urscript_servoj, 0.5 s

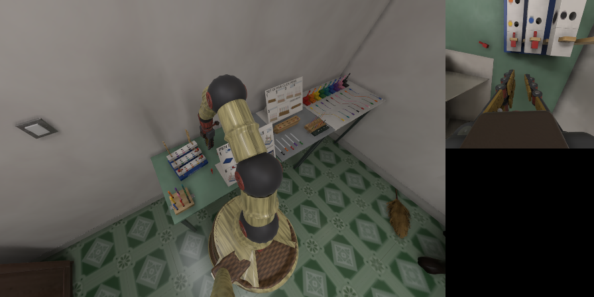R joints 13 22 36 86 1 36 -114, 594 -127 125, 1 1 -100, 99 17 1, 23. Torso joints 249. Camera 37 149 969, 46 -33 -82, -58 -82 0
servoj([0.2300, 0.3791, 0.6222, 1.5051, 0.0200, 0.6260, -1.9847])
rq_move(210)
set_torso([0.249])

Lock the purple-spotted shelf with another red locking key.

servoj([0.4180, 0.5018, 0.6416, 1.4245, 0.0126, 0.5656, -2.3559])
rq_move(205)
